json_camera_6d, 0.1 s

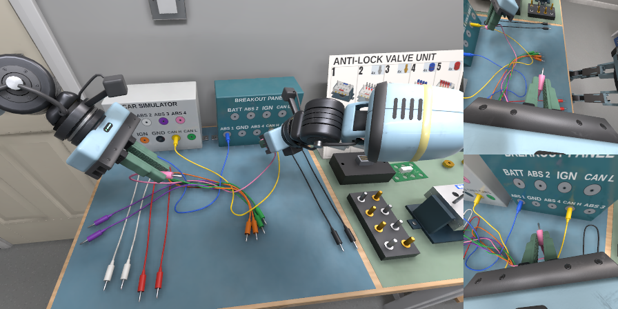R 94 -33 598, -34 11 94, 86 -37 35, 11. L -128 30 389, 67 56 50, -8 72 -69, 11. Base. Head 0 46. Camera 514, 0 -70 -72
{"right": {"position": [0.094, -0.033, 0.598], "rotation": [-0.384, -0.923, -0.025, 0.860, -0.368, 0.353], "gripper": 0.011}, "left": {"position": [-0.128, 0.030, 0.389], "rotation": [0.741, -0.420, -0.524, -0.083, 0.717, -0.692], "gripper": 0.011}, "base": [0.000, 0.000, 0.000], "head": [0.000, 0.799]}

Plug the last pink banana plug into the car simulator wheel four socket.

{"right": {"position": [0.090, -0.028, 0.637], "rotation": [-0.180, -0.983, 0.025, 0.972, -0.174, 0.160], "gripper": 0.000}, "left": {"position": [-0.133, -0.004, 0.422], "rotation": [0.725, -0.582, -0.367, 0.229, 0.707, -0.669], "gripper": 0.000}, "base": [0.000, 0.000, 0.000], "head": [0.000, 0.799]}
